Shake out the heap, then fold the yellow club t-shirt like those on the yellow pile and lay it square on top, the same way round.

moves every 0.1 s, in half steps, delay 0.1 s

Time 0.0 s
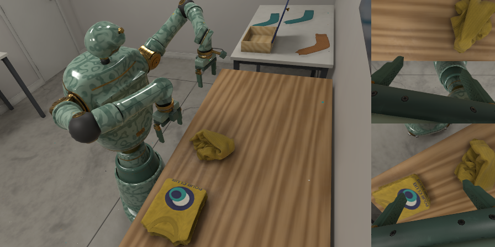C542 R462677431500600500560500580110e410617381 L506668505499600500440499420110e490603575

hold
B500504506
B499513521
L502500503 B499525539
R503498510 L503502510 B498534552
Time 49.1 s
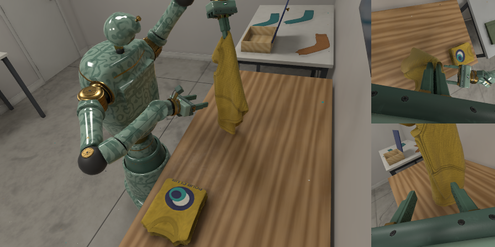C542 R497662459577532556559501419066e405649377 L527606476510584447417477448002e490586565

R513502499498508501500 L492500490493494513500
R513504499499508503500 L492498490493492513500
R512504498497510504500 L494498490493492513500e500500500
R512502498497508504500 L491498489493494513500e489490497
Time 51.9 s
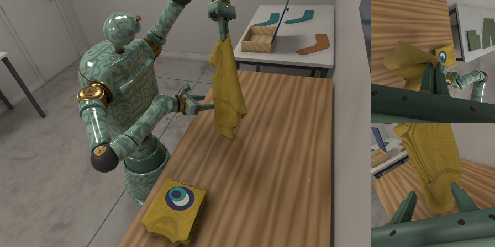C542 R505665459582537544547500412066e414651380 L524606470499579438431455444002e487584563

R527512519
R529512518
R529512518
R528512521500500500497
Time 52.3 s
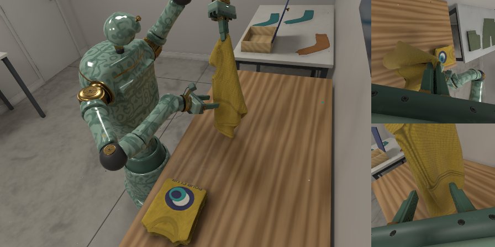C542 R511667462582537544547500412061e421654383 L524606470499579438431455444002e487583563

R527512519
R524512519e526504518
R518508513
R512504509500500500490
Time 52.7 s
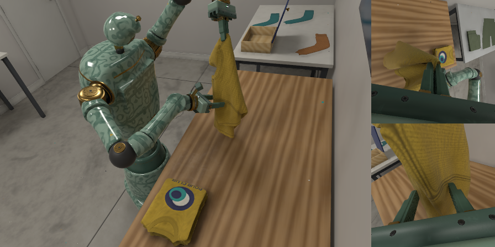C542 R517670466582538544547500412058e427656387 L524606470499579438431455444002e487583563

R507504505500500500490
R504502503500500500490
R502500499500500500490
R500498500500500500490
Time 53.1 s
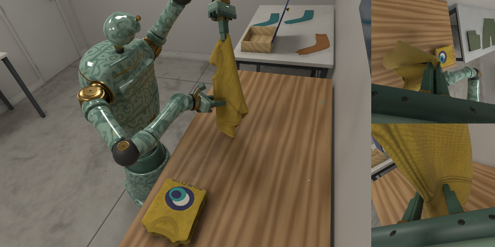C542 R519671468582538544547500412038e429656388 L524606470498579438431455444002e487583563

R500498500500500500490
R502500499500500500490
R502500499499500498490
R502500499500500500491
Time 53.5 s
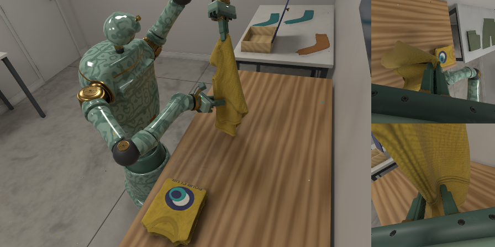C542 R520671467582538544547500412018e429656388 L524606470498579438431455444002e487583563

R500498500500500500491
R500498500500500500495
hold
hold
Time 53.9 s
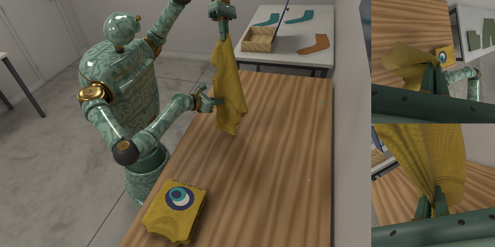C542 R520671467582537544547500412005e429656388 L524606470498579438431455444002e487583563

hold
hold
R498500501500502500490
hold
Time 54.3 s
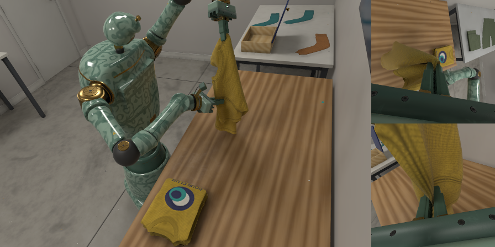C542 R520671467582538544547500412004e429656388 L524606470498579438431455444002e487583563

hold
hold
hold
hold
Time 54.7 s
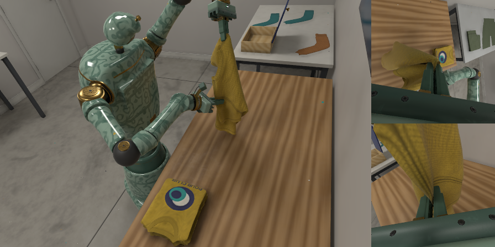C542 R520671467582537543547500412004e429657388 L524606470498579438431455444002e487583563

hold
hold
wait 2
R494494494497498502500 L498498505501502497500
R488486486493496504500 L498496513502508495500
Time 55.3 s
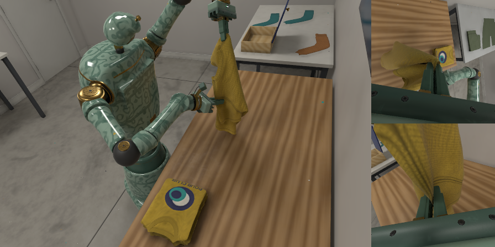C542 R520671467582538543547500412004e429656388 L524606470499579438430455444002e487583563

R482478476490492506500 L497496520504514491500
R478472469486490508500 L500496525505520488500
R476468465483490510500 L499498528506522485500
R473464464482490512500 L499500528507524484500
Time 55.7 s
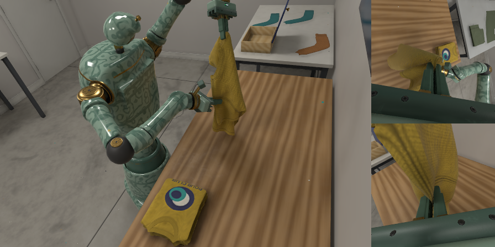C542 R517668463578544544551496414004e426648385 L524605474498580440423461450002e487583565

R474460466482490512500 L497500527507524484500
R474460466483488510500e475440491 L496500525507524484500
R475460468483488510500 L496502525507524484500
R474458469484488511500 L497504523507524484500
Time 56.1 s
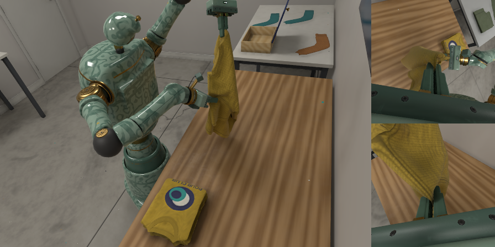C542 R511660456570556544559489420004e420635382 L524605480497583445411472463002e487584567

R474454469482488512500 L496506521507524484500e509508511
R476454470481488511500 L494508522509524483500e510508513
R477454471481488511500 L496508521507524484500e502504512
R478456473483488510500 L495508519507524484500
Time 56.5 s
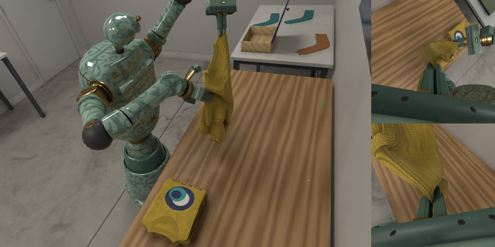C542 R505650448560568541567484428004e415624382 L523607485497587450403486481002e488585570

R478454473483488510500 L494508517507524484500
R478452473481490511500 L494508517507524484500e504506511
R477450476481490511500 L494510517507524484500e510510513
R478450478481488511500 L493512516507524484500
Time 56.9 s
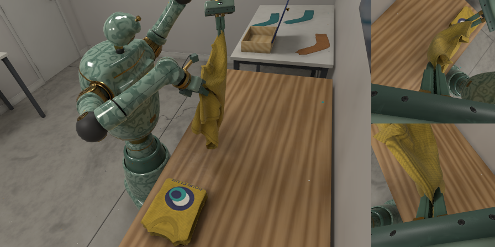C542 R501641443552577537574481435004e414618384 L522609488498589455400496496002e488585572

R480450477483488510500 L492512514507524484500
R480448477483488510500 L491514512506524483500
R481446478481488511500 L491514509506524483500
R483446482481490511500 L490514508507524484500
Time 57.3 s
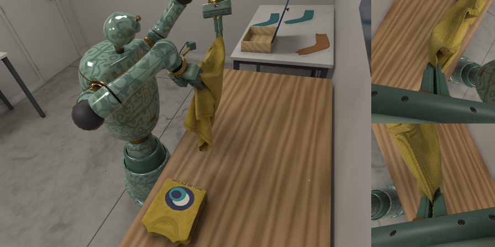C542 R496631438543585531580479444004e414609388 L521612491501591459401508514002e489586574

R484448484483490510500 L490514508508524486500
R484450484483490510500 L490514506507522487500
R487460489486492508500 L491510505505516488500
R492472493491494505500 L495508503502512492500
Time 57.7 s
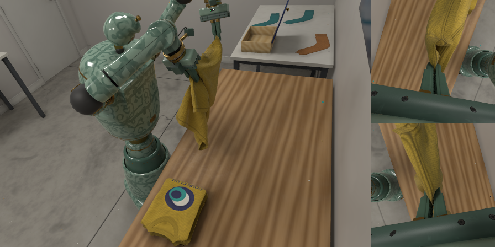C542 R493619434533592522587480454004e415598395 L519615492505593463407518533002e489586576

R495486496495496503500 L497504502503506496500
hold
hold
hold
